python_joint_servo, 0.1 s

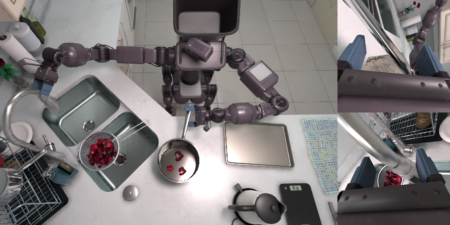R joints -9 88 91 77 -102 65 -157, 566 -801 1264, 88 -33 -35, -46 -80 -39, 75. L joints 111 59 -73 121 -24 2 -14, 610 -97 1034, 1 -100 -4, -57 -5 82, 94. Torso joints 85. Camera 1036 -216 2044, -41 1 -91, 2 100 1
right.servo_j([-0.158, 1.535, 1.582, 1.335, -1.772, 1.137, -2.734])
right.gripper.move(0.075)
left.servo_j([1.939, 1.032, -1.266, 2.114, -0.422, 0.037, -0.247])
left.gripper.move(0.094)
torso.move(0.085)

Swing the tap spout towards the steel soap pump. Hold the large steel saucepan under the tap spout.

right.servo_j([-0.165, 1.559, 1.521, 1.339, -1.802, 1.079, -2.667])
left.servo_j([1.965, 1.012, -1.290, 2.102, -0.441, 0.029, -0.264])
left.gripper.move(0.074)
